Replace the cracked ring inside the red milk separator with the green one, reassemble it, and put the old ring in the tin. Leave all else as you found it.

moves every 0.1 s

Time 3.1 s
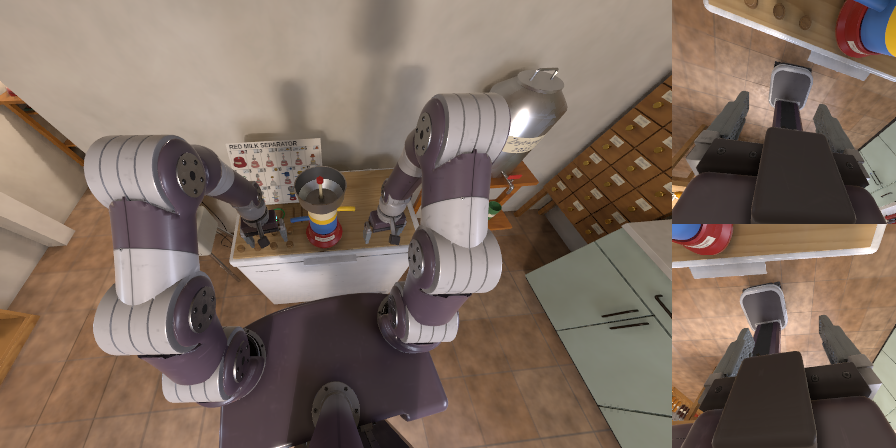C558 R538666343500600500598500521094e538546313 L445664339500600499598500521094e446549299

R500499499500500500460 L500499499500500500460
R494494499500501500460 L495497495500500500460
R486485500500502501460 L486494489500500500471
R477475501500503502476 L476490481
R469468502500504502500 L469487475
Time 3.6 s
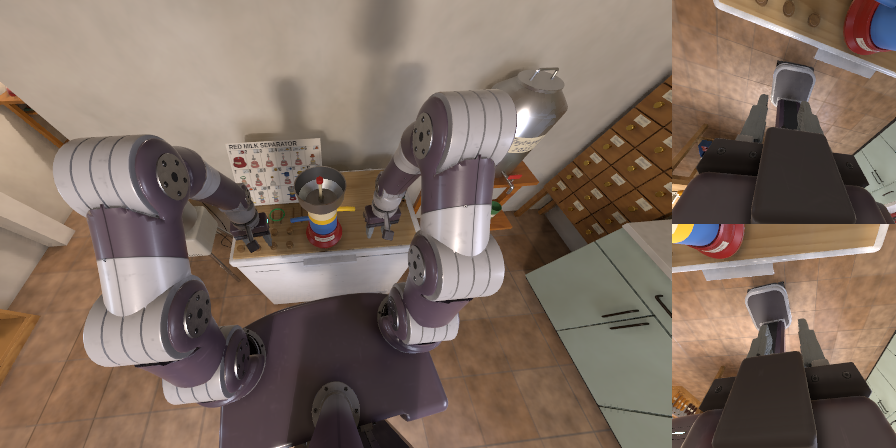C558 R531659344499600500598501518040e535543309 L438661333500600499598500521044e443547295

R465463503499505502500 L465485473501500500500
R464462503499506503500 L464485473
R464462503499506503500 L470487477
R464463503499505503500 L479490483
R465463504499505503500 L488494490
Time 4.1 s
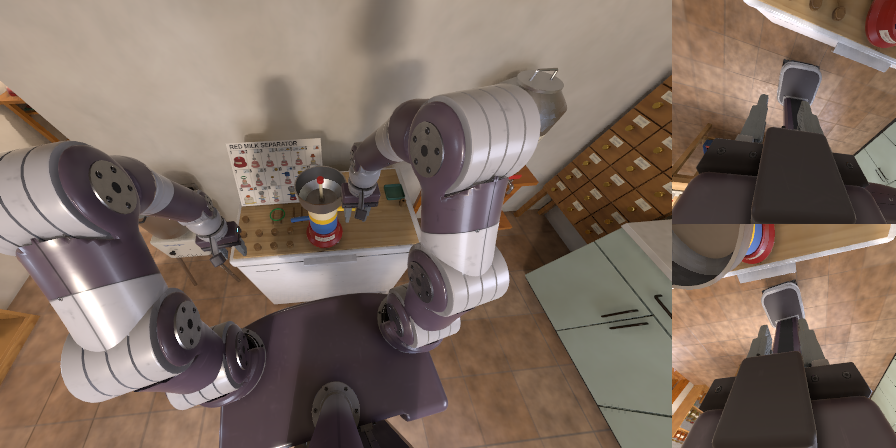C558 R513640347495600500600505508040e531537298 L423655323501600501598499521044e437541284

R466464504499505503500 L495497495
R470469503499505503500
R477476502
R487485500499502502500
hold
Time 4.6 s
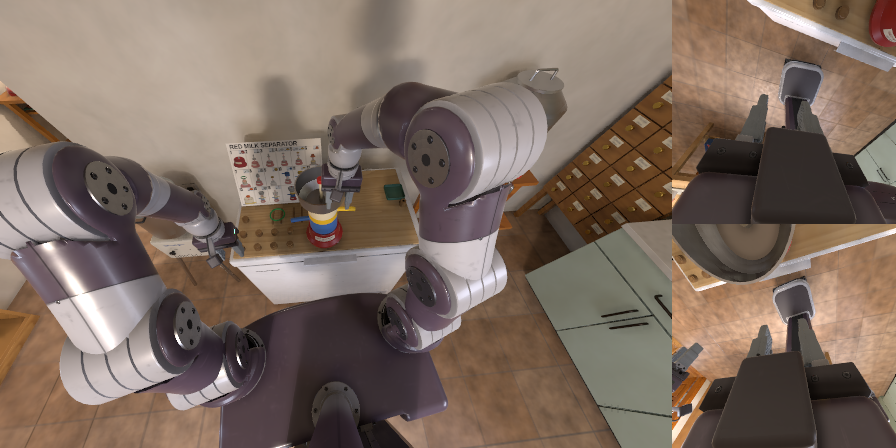C558 R502628348492600500600508502040e530535294 L422655322501600500598499521044e436541283

R499498499
hold
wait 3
R502499498 L501498498
hold
R501499498
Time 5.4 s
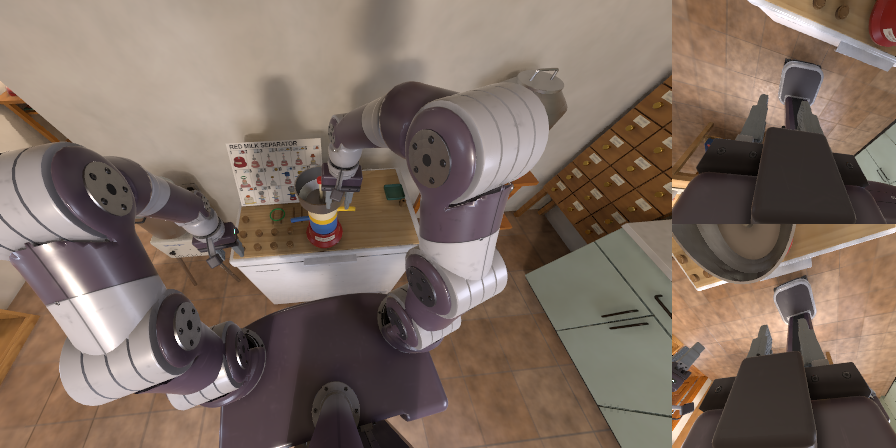C558 R502628348492600499600508502040e530535294 L423655322500600500598500521044e436541283

hold
L500500499
R501500499
R501505499e500506500 L500505499e500506500
R501513499e500514499 L501513499e500514500
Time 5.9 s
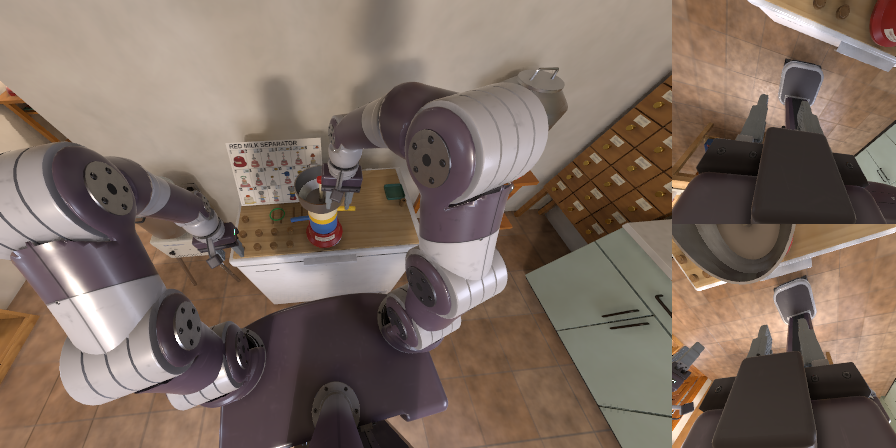C558 R502628348492600499600508502040e530534294 L422655322500600500598500521044e436540283

R500519499e500520499 L501519498e501520499
R500519499e500521499 L501519499e501521499
R500515498e500516499 L500515499e500516499
R501507499e500508499 L500507499
hold
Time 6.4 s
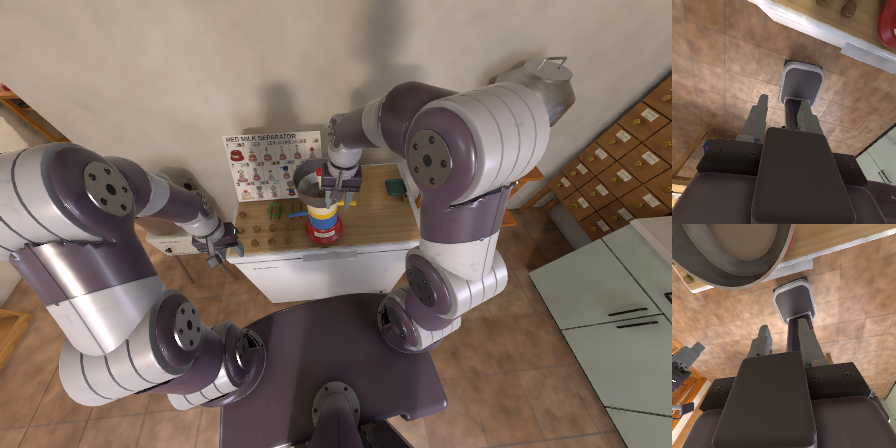C558 R502627348492600499600508502040e530535294 L422654322500600500598500521044e436541283

hold
hold
hold
B504500498
B514501493
B528501486
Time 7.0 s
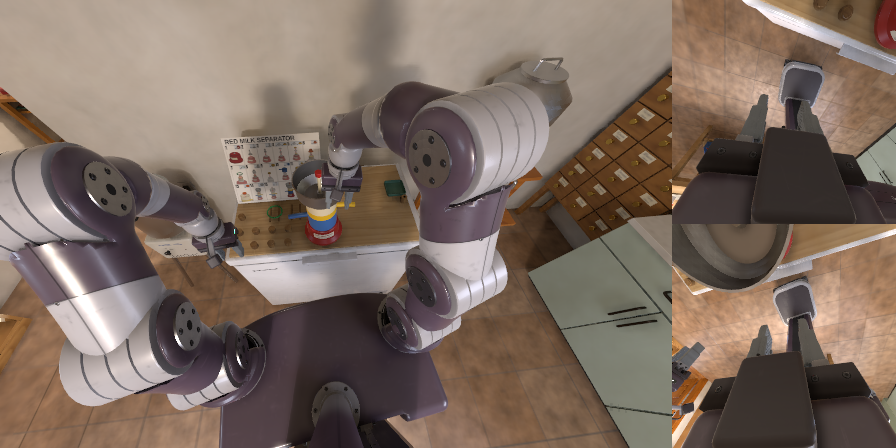C557 R501627349491600500600509502040e529535295 L422654323500600501598500521044e436541284

R499501504 B541501479
B550501474
B554502473
B553501474
B544501478
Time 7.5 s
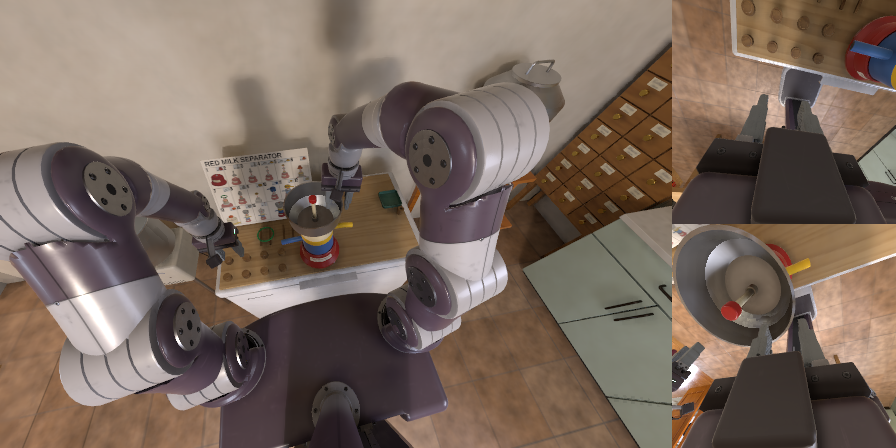C558 R502628347492600499600508502040e531535290 L423655321501600500598499521044e437541278

R502498494501500500500 B532501483
R503497493 B517501491
hold
hold
hold
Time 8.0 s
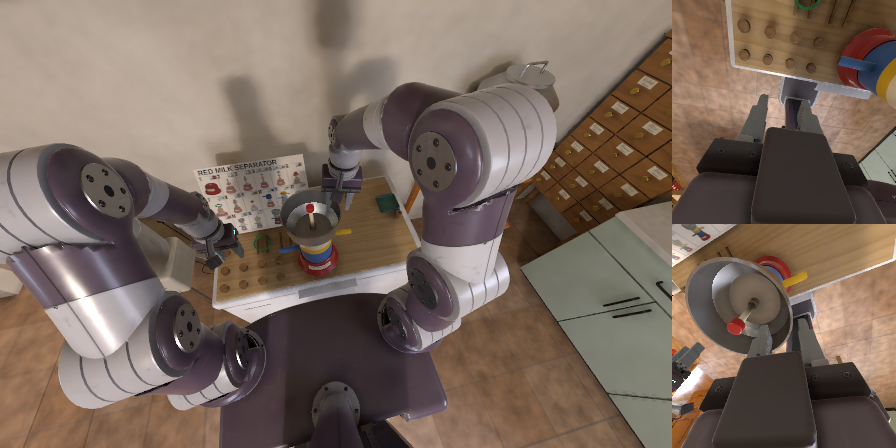C558 R502627347492600500600508502040e530535293 L423654322500600500598500521044e436541283

hold
hold
hold
hold
hold
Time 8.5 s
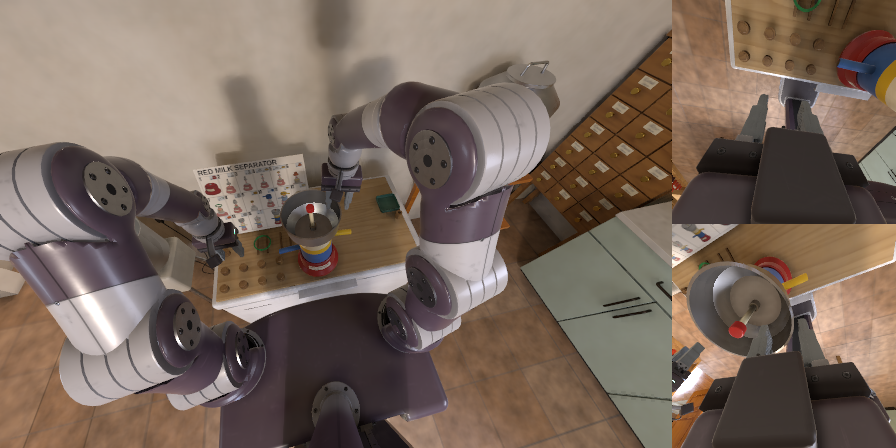C558 R502628348492600500600508502040e530535293 L422655322500600500598500521044e436541283

R504507499
R506517501
R504525502
R502528501
R501525499
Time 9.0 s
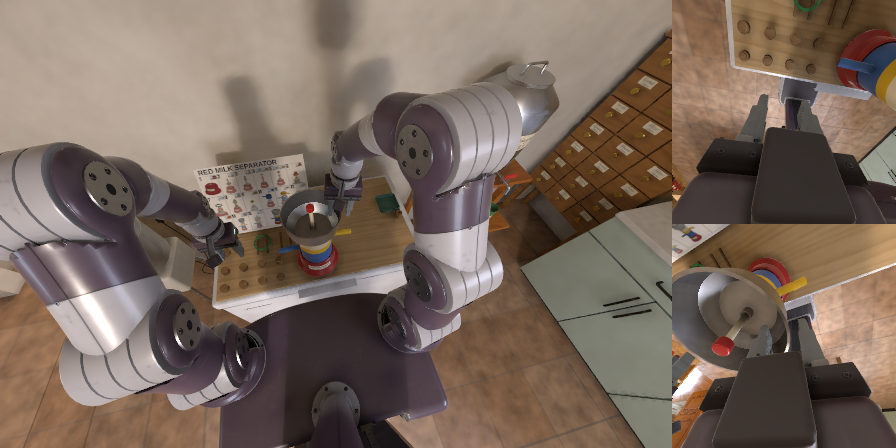C558 R503638348492600499600508502040e528537298 L422655322500600500598500521044e436541283

R501518498
R501509498
hold
R500500499
hold
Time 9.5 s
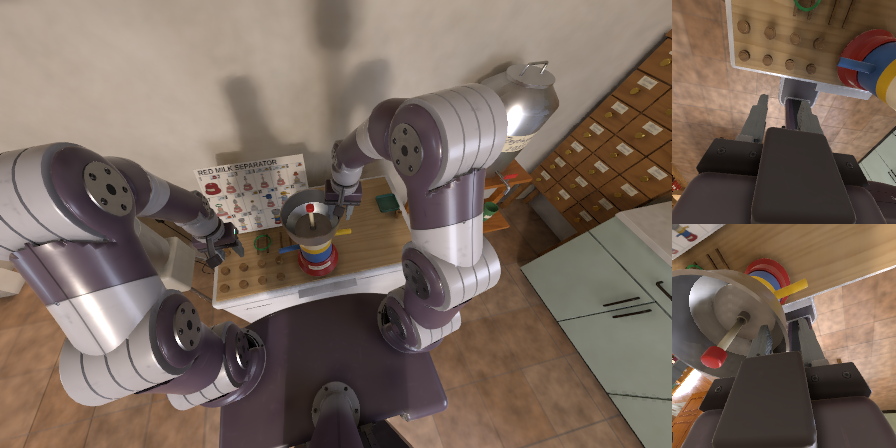C558 R503642349492600500600508502040e527539301 L422655322500600500598500521044e436541283

R500499499500500500460
hold
hold
hold
hold
hold
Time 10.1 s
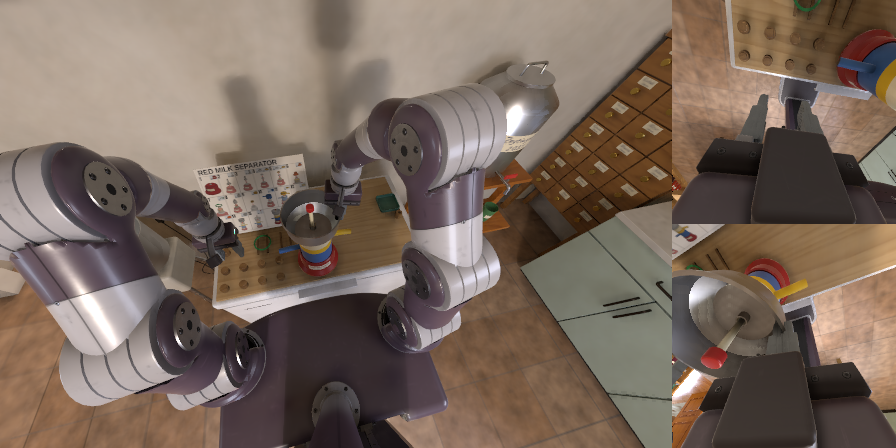C558 R503642349492600500600508502003e527539301 L422655322500600500598500521044e436541283

R501497499
R501486499
R503472499
R513464502
R527463505
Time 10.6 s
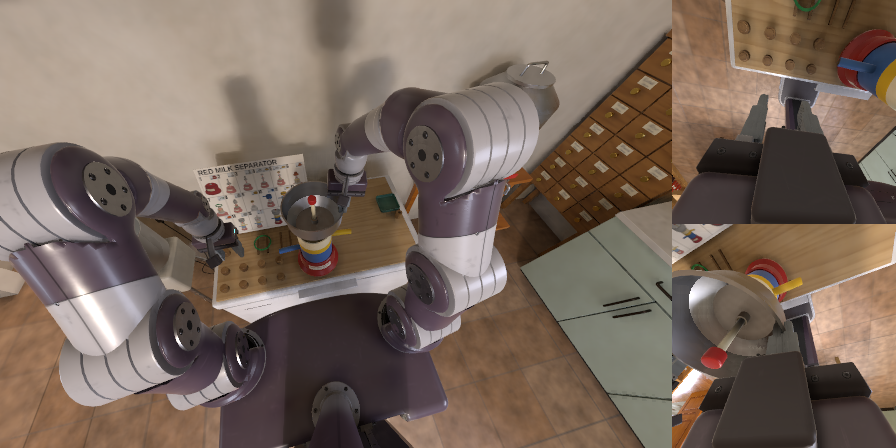C558 R507631349492600500600508502003e530536296 L423655322501600500598499521044e436541283

R540472509
R549484512
R552500512
R552512512
R547525510
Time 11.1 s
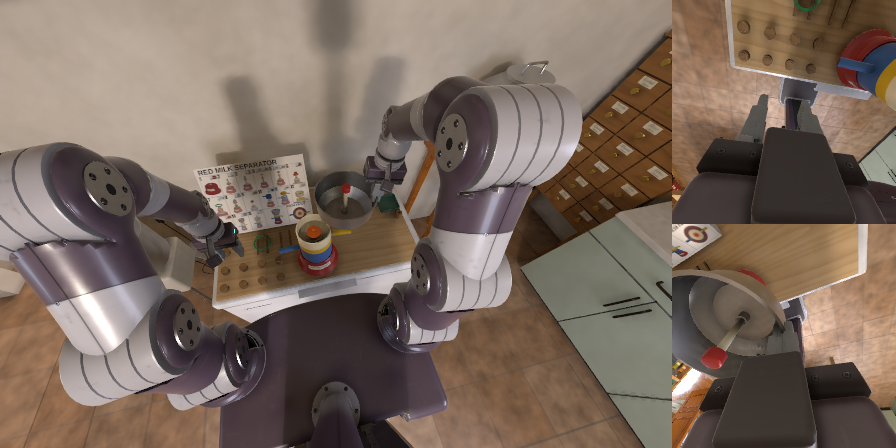C558 R531630355492600499600508502003e537535296 L422655322501600500598499521044e436541283

R541532509501500500500
R537537507
R536539507
R536541506
R535541506
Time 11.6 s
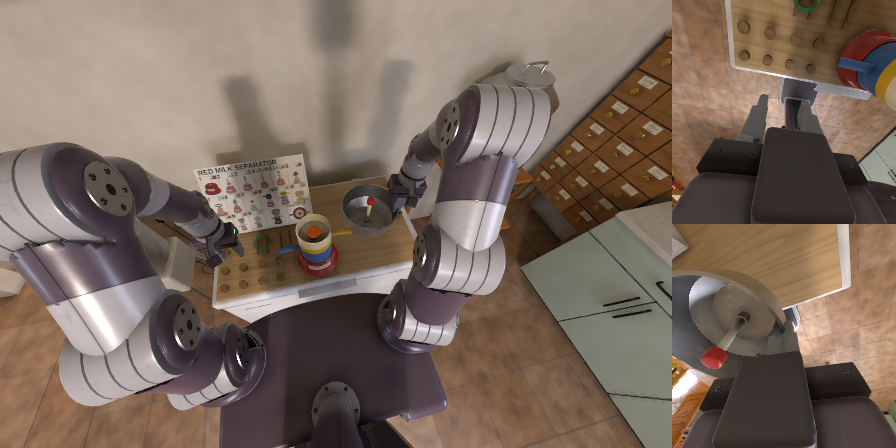C558 R550650359492600500600508502003e545543310 L422655322501600500598499521044e436541283

R535540507
R535540507
R535541506
R535541506
R534541507
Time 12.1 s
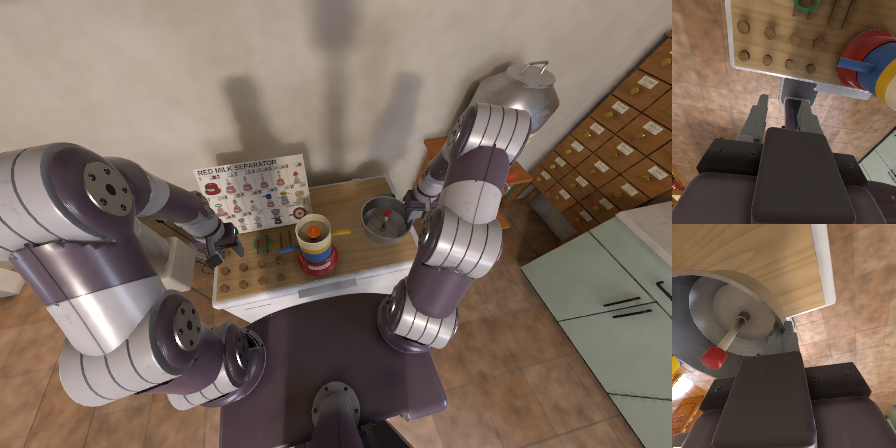C558 R568672363492600499600508502003e557556324 L422655322500600500598500521044e436541283

R534541507
R534540506
R532541505
R524542504
R514541502
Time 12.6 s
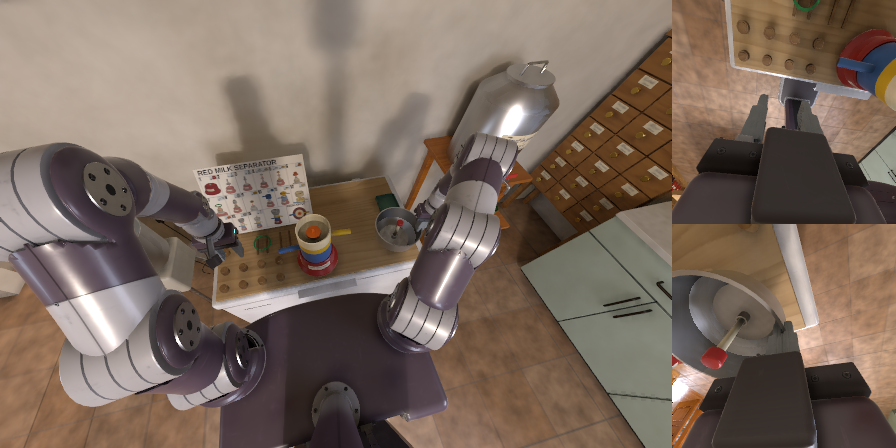C558 R583694366492600499600508502003e569576334 L422655322500600500598500521044e436541282

R506531500
R501518499
R499507498
hold
hold
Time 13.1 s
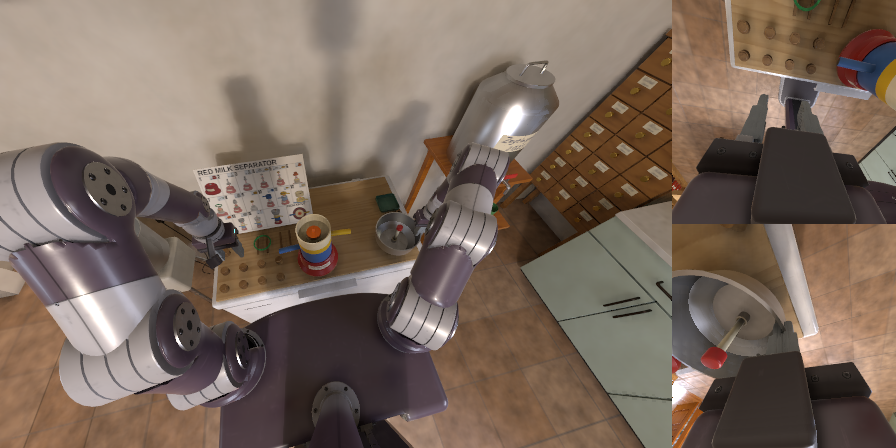C558 R585701366492600500600508502003e572583336 L422655322500600500598500521044e436541283

hold
R500498499500500500500
hold
hold
hold
R499499499500500500540
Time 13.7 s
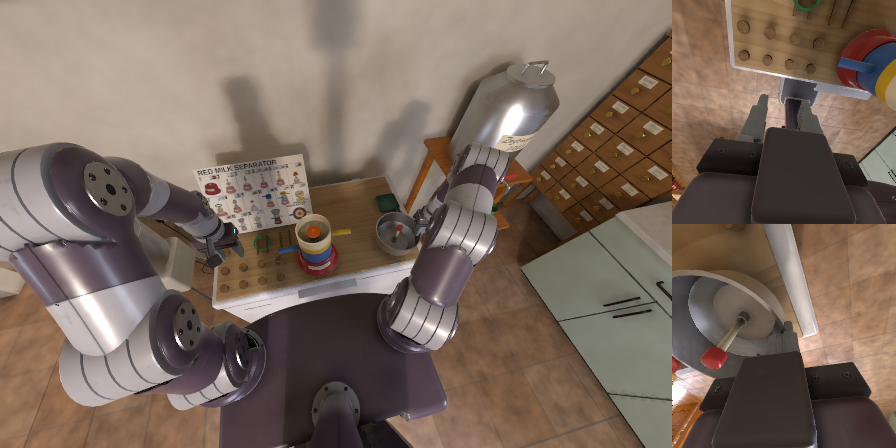C558 R585701366493600500600507502003e572583336 L422655322500600500598500521044e436541283

R499499499500500500540
R499499499500500501532
hold
hold
R499490499
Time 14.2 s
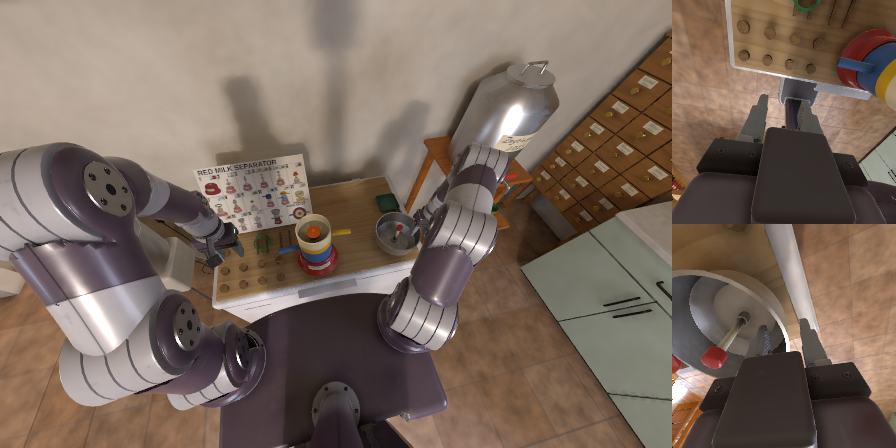C558 R585701366492600500600508502043e572583336 L422655322500600500598500521044e436541283

R498478499
R494465498500502500500
R488457496500505500500
R475460494499511500500
R462470492499517500500
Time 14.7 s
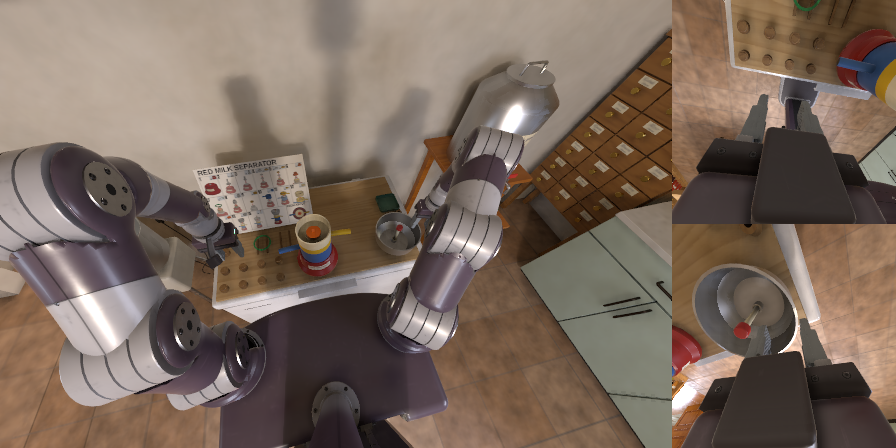C558 R580684365493600501600508494043e566569331 L422655322500600500598500521044e436541283

R453477491499520499500
R452479491498521499500
R451479491498522500500
R452480490499522500500
R451479490499522499500
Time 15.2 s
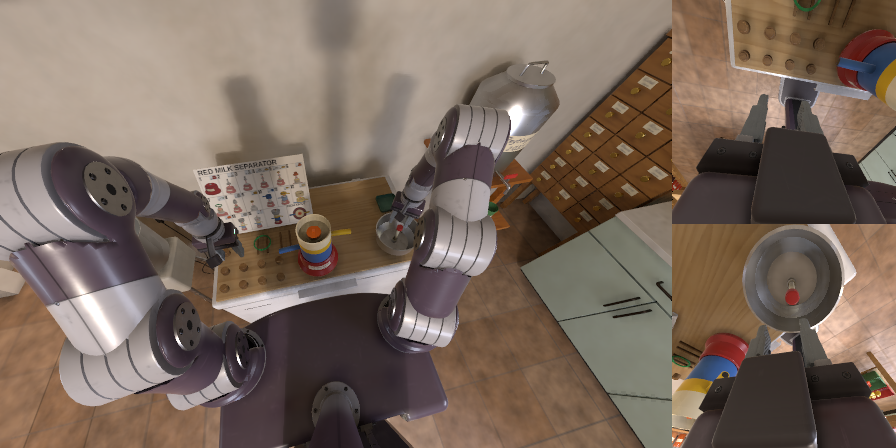C558 R556673362495600502590505457043e550557326 L422655322500600500598500521044e436541283

R452479490498522499500
R452479490498522500500
R452479490499522500500
R452479490499522500500
R452479490499522500500
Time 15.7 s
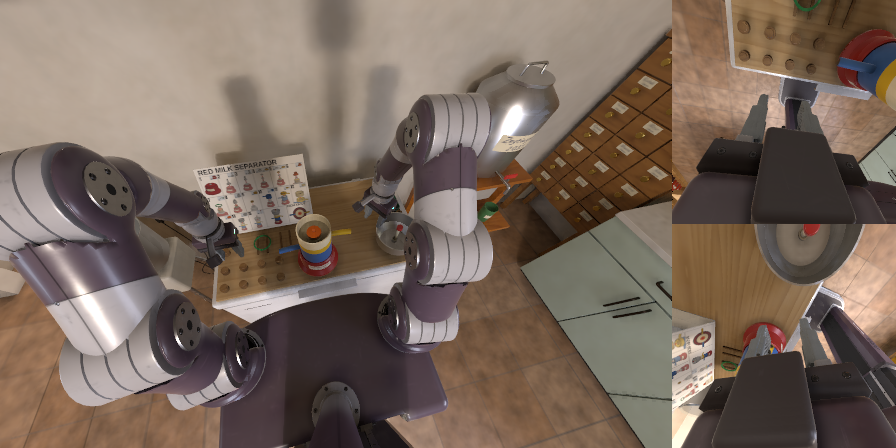C558 R531663358498600502567503426043e535548318 L422655322500600500598500521044e436541283

R452479490499522500500
R452480490499521500500
R452481491498521500500
R453483491498521500500
R465494493499517500500
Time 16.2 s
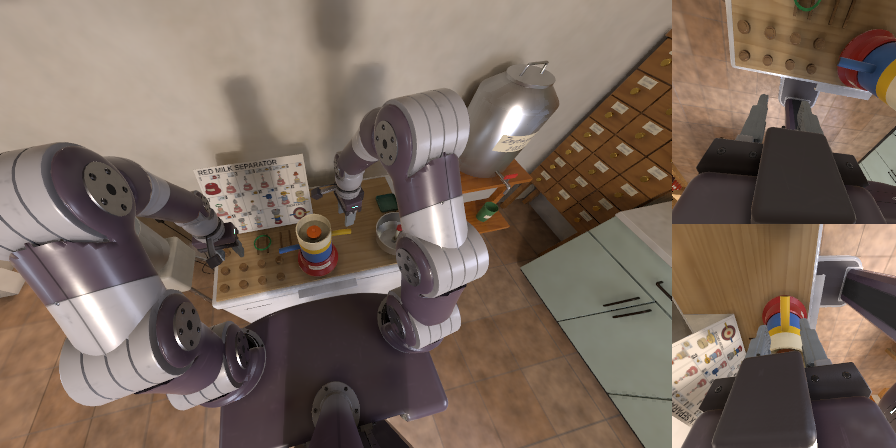C558 R506653354500600501534501406043e523544310 L422655322500600500598500521044e436541283

R480508495500510500500
R491511497
hold
hold
hold
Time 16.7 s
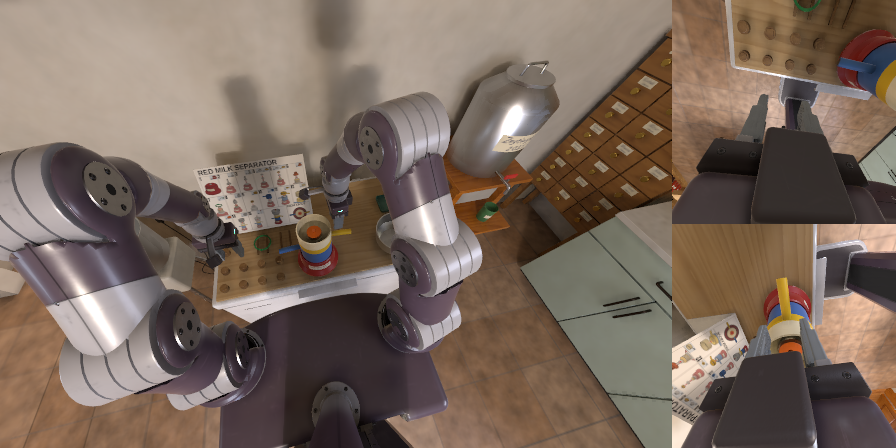C558 R501655353500600500526500403043e520546311 L422655322500600500598500521044e436541283

R502507497500503500500
R502516495500505500500
R502524496499504500500
R501529498
R501533499
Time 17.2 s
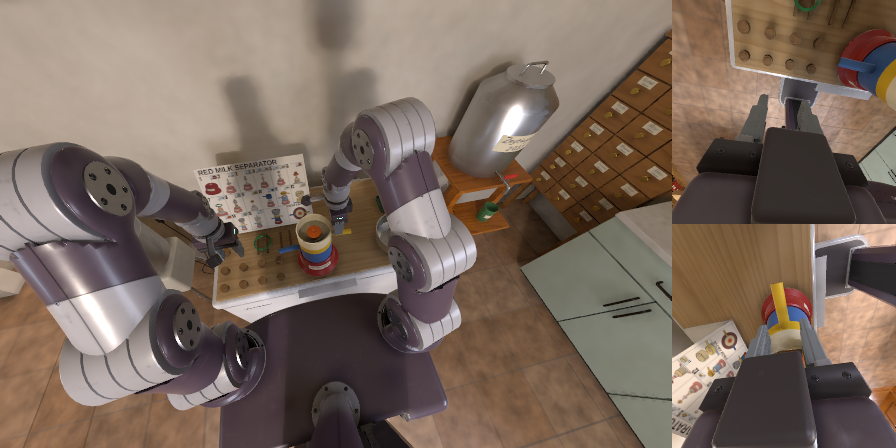C558 R501665352500600499521499402043e518551317 L422655322500600500598500521044e436541283

R501531499
R501527499
R500521499
R500512499
hold
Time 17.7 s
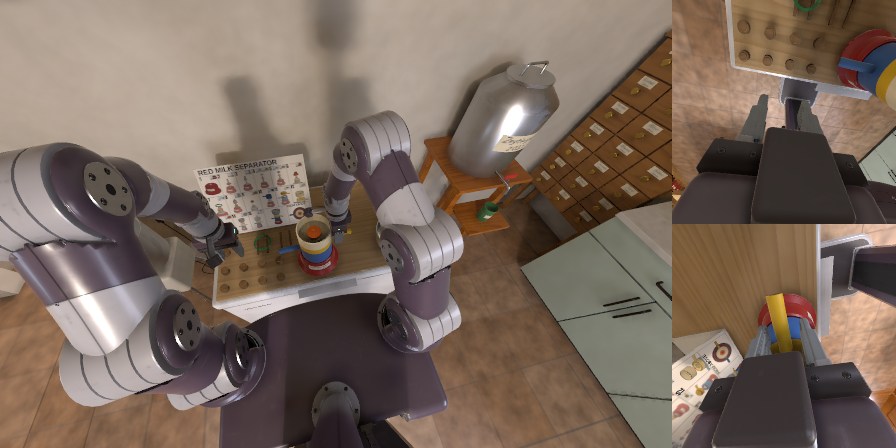C558 R501678352500600499521499402043e514559323 L422655322500600500598500521044e436541283

R501499499
hold
hold
hold
R500499499501500500460
R500499499501500500460
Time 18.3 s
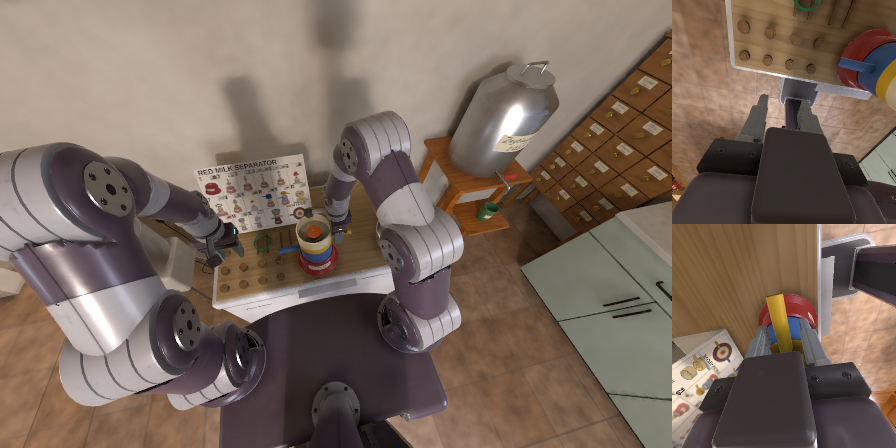C558 R501678352500600500521500402041e514559323 L422655322500600500598500521044e436541283

R501499499500500500460
R501500499
hold
hold
L504501502500496500500
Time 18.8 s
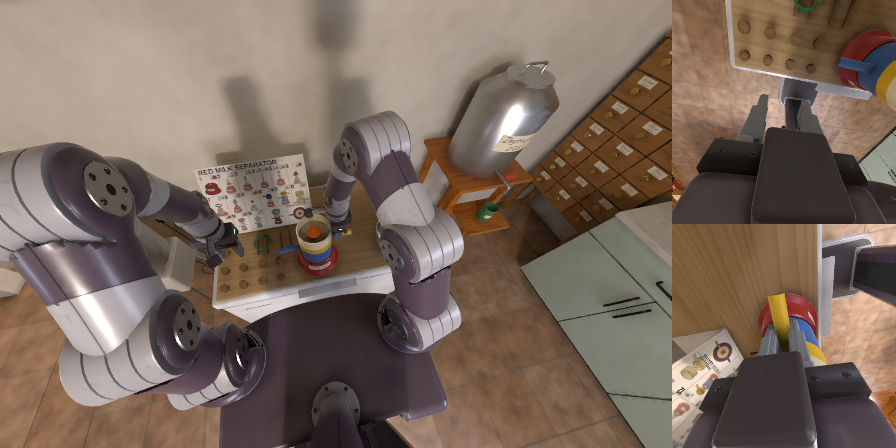C558 R501678352500600500521500402018e514559323 L423655322500600500598500522044e436541283

L511503506500489500500
R501492499 L519505509500480500500
R501480499 L526506512500474500500
R501465501 L529507514501470500500
R501453503 L530507515501469499500
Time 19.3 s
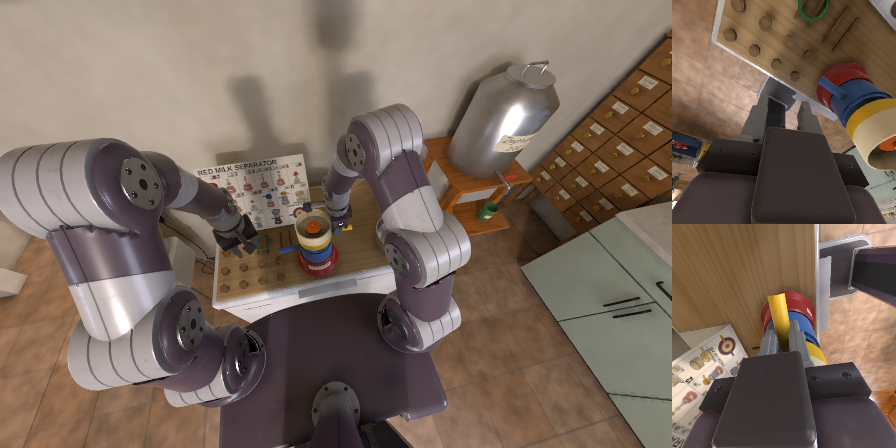C558 R502668352500600500521500402018e516554319 L434658328499600500580501559044e440543288

R504456515 L530507515501469499500
R508471532 L529508515501469499500
R511487547 L529508516501469499500
R512497553 L529508517500469499500
R512504552 L530508516500469499500
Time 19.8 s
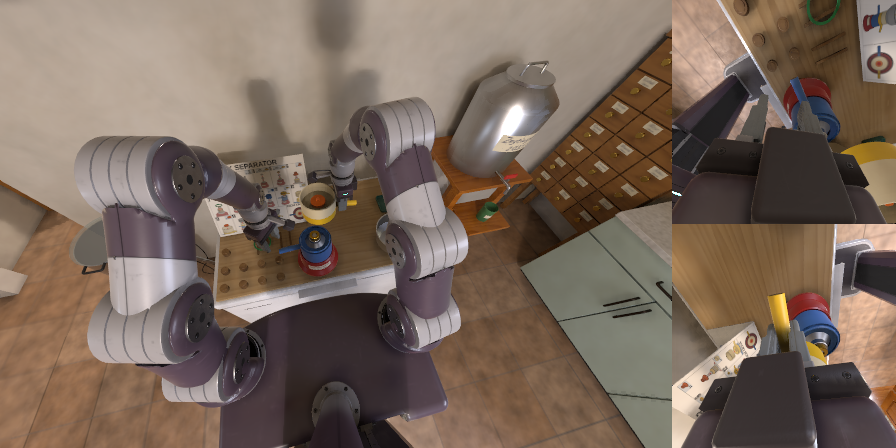C558 R506658372500600499521499402018e521553322 L449663336500600499536501593044e447547296

R512513549 L530508515501468499500
R511525540 L529508514501469499500
R508537530 L529510514501469499500
R505546520 L524514512501474499500
R502551511 L516519507501483499500
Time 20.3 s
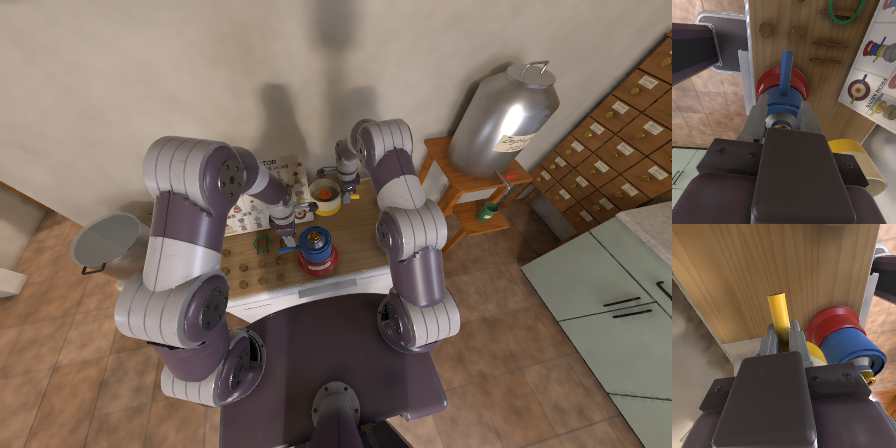C558 R511675390501600499521499402018e522571338 L462669343500600500486500599044e455554303

R501553505 L507517503501492499500
R500554503501500501500
R500552503 L500501499500499500500
R500553503 L500499498
R501552503
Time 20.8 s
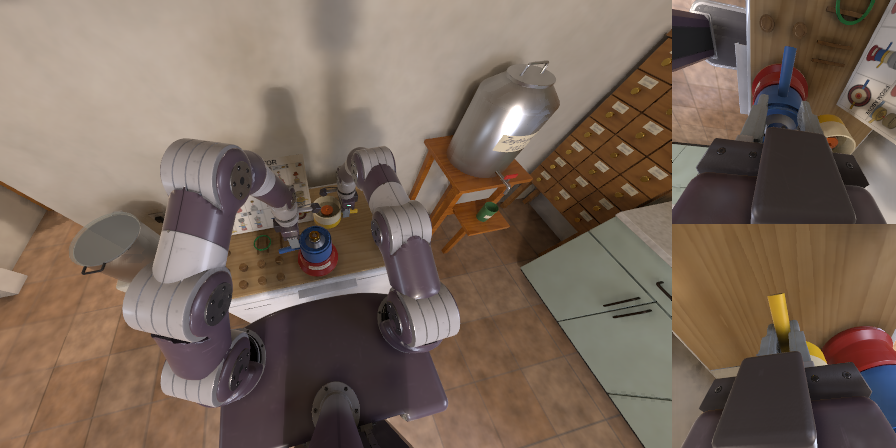C558 R511701392501600499520499402018e521593346 L463673344500600500481500598044e457557306

R500548501
R500539499
R499525498
R499512499
R499504499
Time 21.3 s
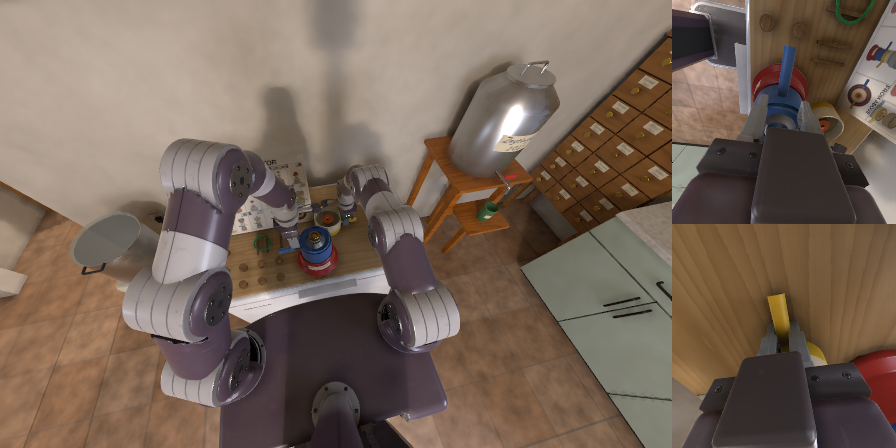C558 R511719393500600500521500402018e520608349 L463673344500600500481500598044e457557306

hold
hold
L496510497500499500500
L493521494500497500500
L494530494
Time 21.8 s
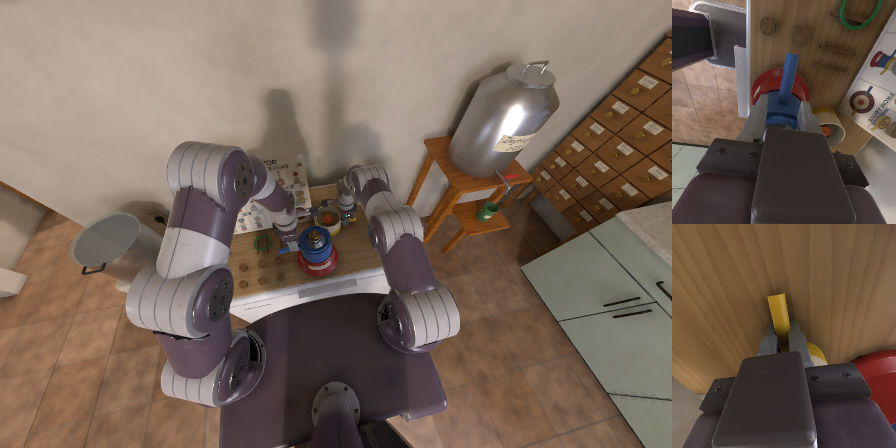C558 R511719393500600500521500402018e520609349 L462679343500600499479501598044e456559308

L498533497
L500531499
L500525499501500500500
L500514499
hold
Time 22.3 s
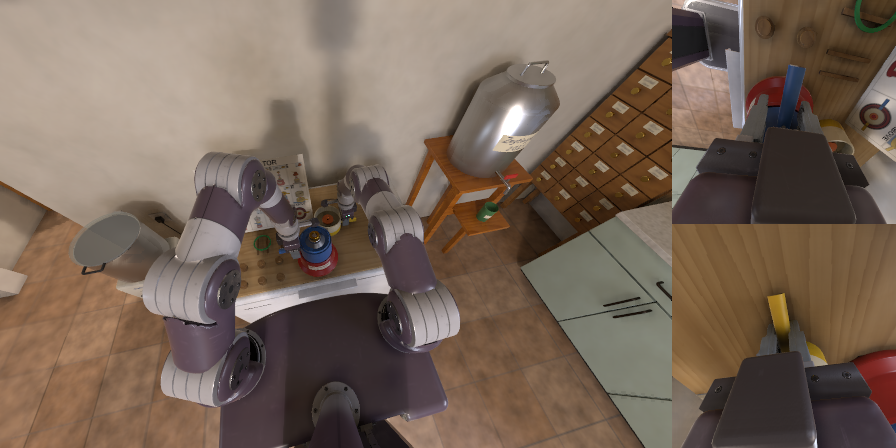C558 R511719393500600500521500402018e520609349 L462691343500600500478500598044e457570315

L500499499
hold
R500500498500500500534 L500499499500500500460
L500499499500500500460
L500499499500500500468
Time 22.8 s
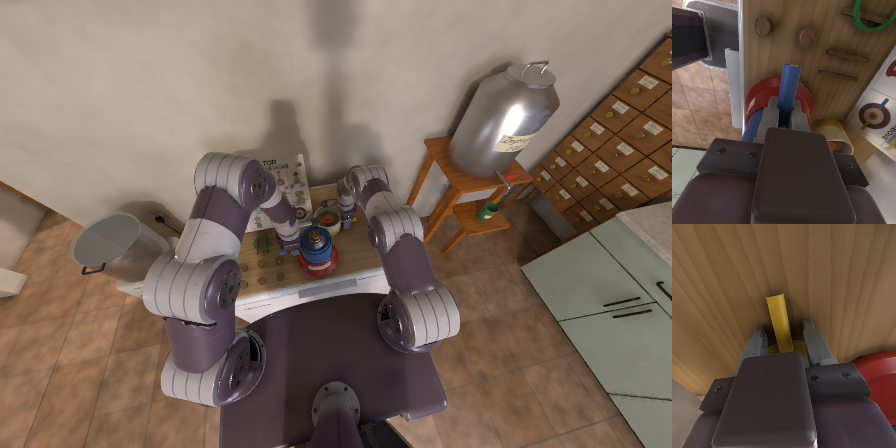C558 R512719393500600500521500402052e520609349 L462691343500600500478500598018e457569315

hold
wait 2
R500496499 L500497498
R500485499 L500485498
R500470499 L500470498
R499456498500501500500 L500455498
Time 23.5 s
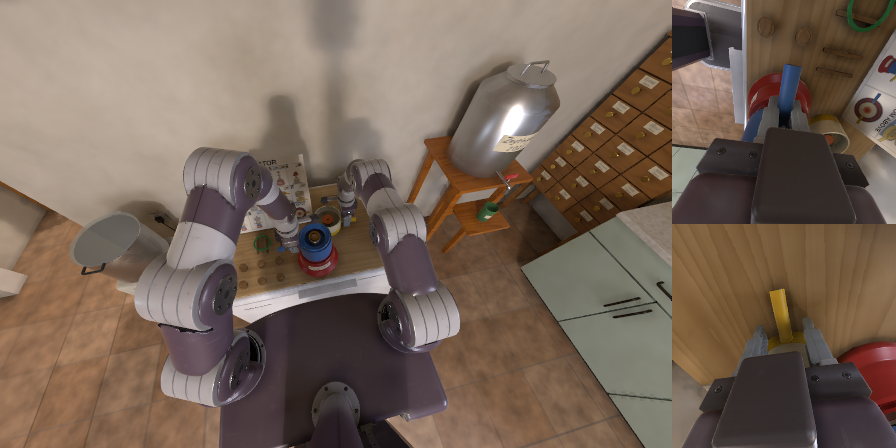C558 R512711392500600500521500402052e521603348 L462683342500600500479500598018e457565311

R498448496500502500500 L500446498
R493445489500507500500 L500441499
R488448481500513500500 L498442498
R484451475499518500500 L487448495
R483452473499520500500 L474458490
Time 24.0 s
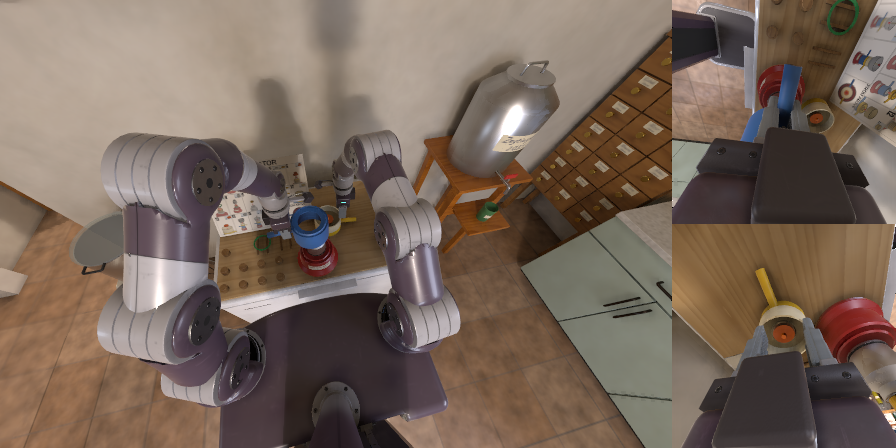C558 R506685385499600501500501400052e519578340 L458656341500600500479500598018e453547296

R482453472499520500500 L460476485
R481453470499520500500 L450491481
R480457467499521500500 L445499479
R478461464499522500500 L444501479
R475471459499523500500 L445501479
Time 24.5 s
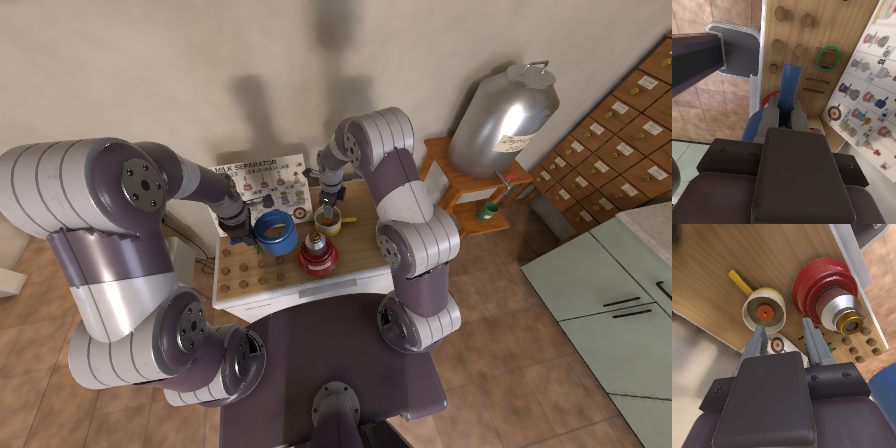C558 R496663369499600502464501407052e516558325 L433652332501600500479500598018e442542287

R472481455499522500500 L446501478
R471491453498521500500 L445501479
R472500455498519500500 L445501479
R480510467499514500500 L445501479
R490517482499508500500 L446501479
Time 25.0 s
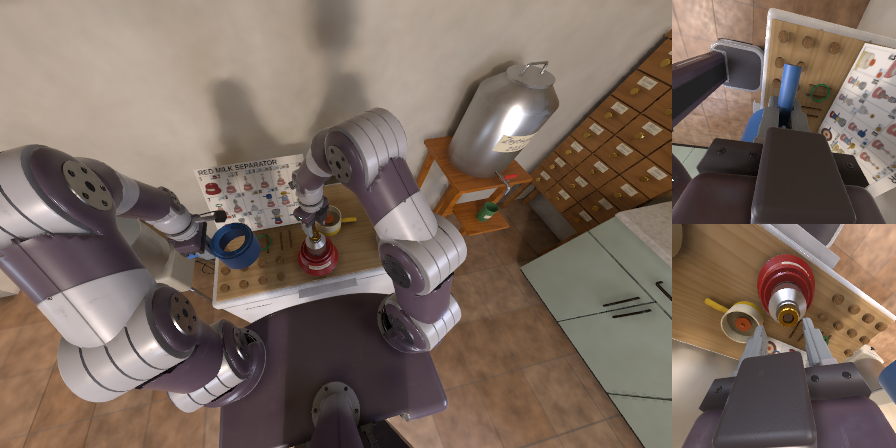C558 R483663350500600501437501423052e510552313 L405653322501600500479500598018e430543284

R497513493 L446500480
R500505498 L449500480
L459500483
L470500487
L484499492
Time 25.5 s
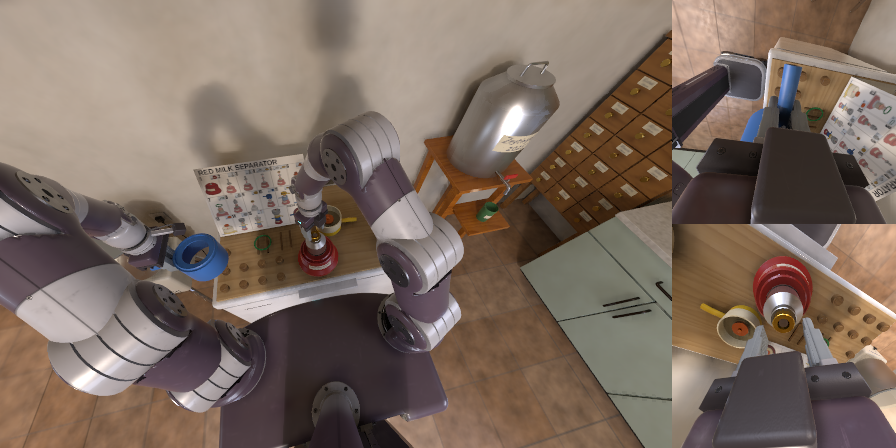C558 R482665349500600500435500424052e508554314 L384654314501600500479500598018e419545281

hold
L500498500
hold
R501499499
hold
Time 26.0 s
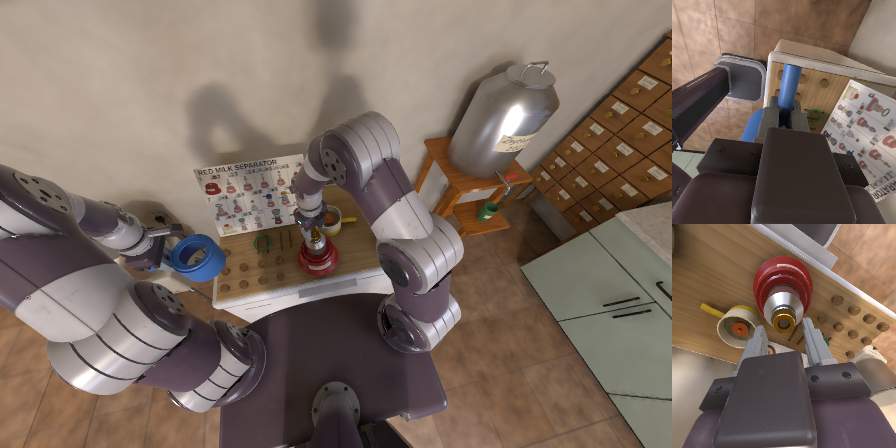C558 R482665349500600500435500424052e508554314 L382654314500600500479500598018e418545281

R501503499
R501511499
R502516499
R502516499e492508509 Le500501500
R502511499
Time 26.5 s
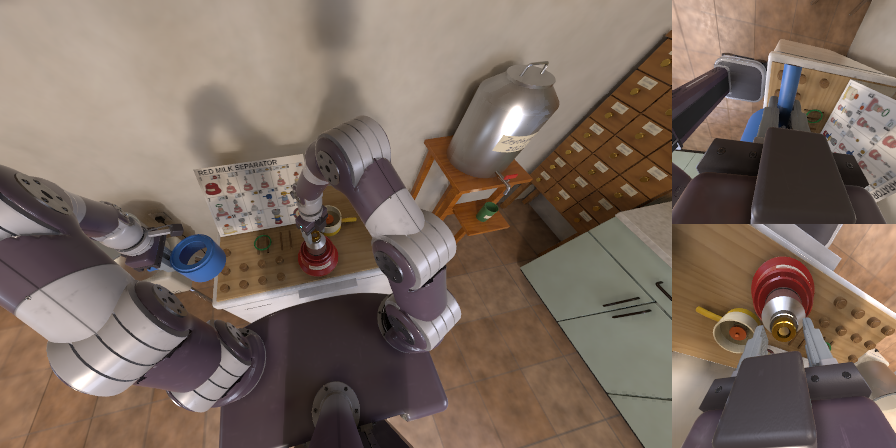C558 R482672349500600500435500424052e506557316 L382654314500600500478500598018e418546281

R501505498
hold
hold
hold
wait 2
R502500500
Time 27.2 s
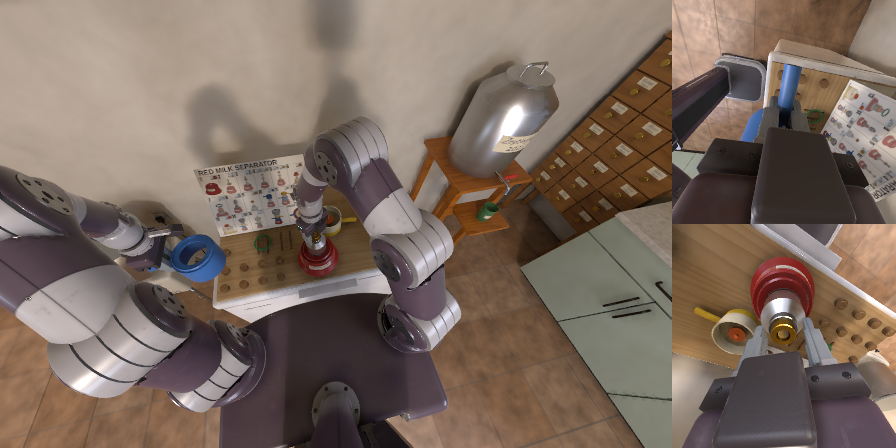C558 R482673348500600500435500424052e505558317 L382654314500600500478500598018e418546281

hold
R502499500
hold
hold
R501499499501500500460
R501499499501500500460
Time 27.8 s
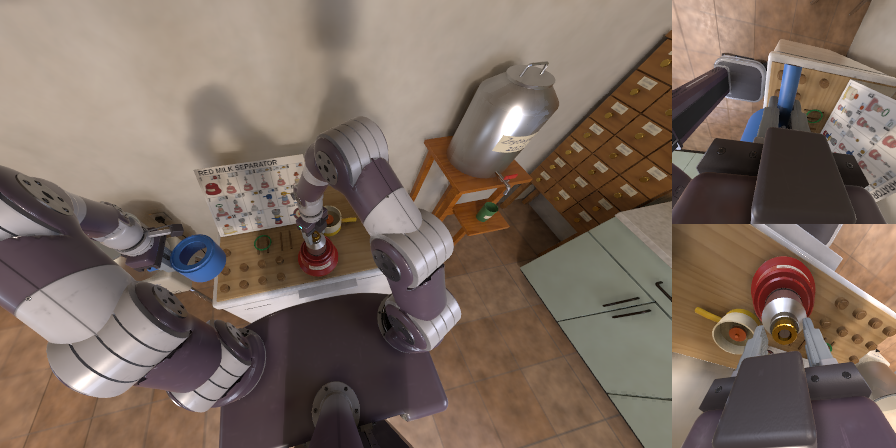C558 R482673349500600500435500424043e505558317 L382654314500600500478500598018e418546281

R501499499500500500460
R502499499500500500490
R502499499500497500490
R501499499500477500490
R501499499500456500500
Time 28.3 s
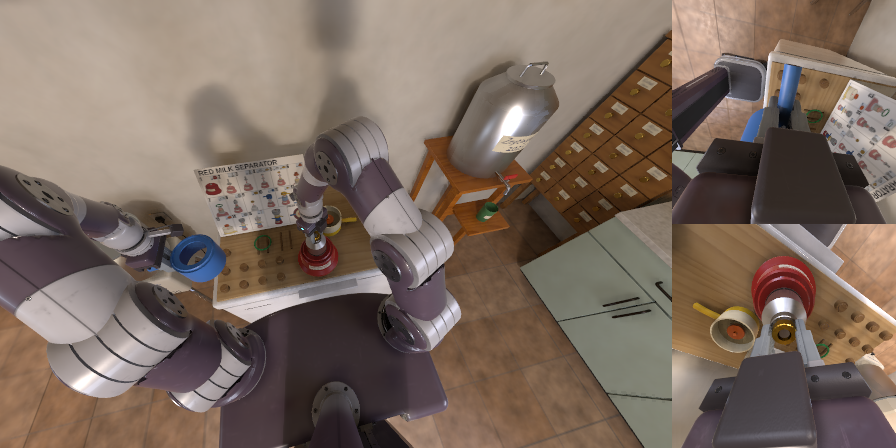C558 R482673349500600501445501416033e505558317 L382654314500600500478500598018e418546281

R502499499500445500500
R502499499500442500500
R501499499499442500490
R501499499499441500490
R501499499500442500490
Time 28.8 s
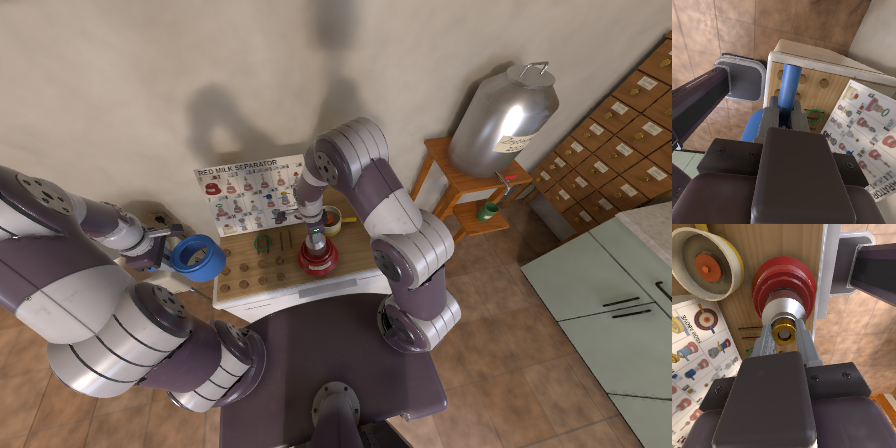C558 R482673349500600501543501410032e505558317 L382654314500600500478500598018e418546281

R501499498500443500500
R501499498499443500500
R501499498499442500500
R502499498499442500500
R502499498500442500500
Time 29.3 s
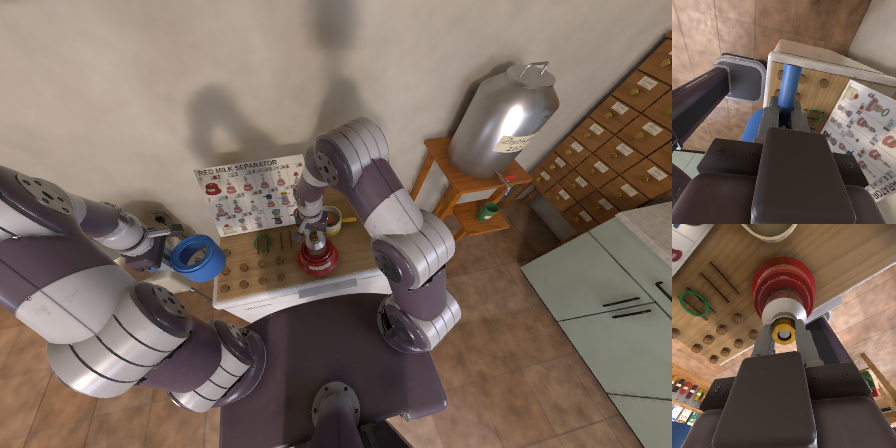C558 R482673349500600501598500480032e505558317 L382654313500600500478500598018e418546281

R502499498500442500500
R502499498499443500500
R502499499499443500500
R502499499500442500500
R502499498500443500500
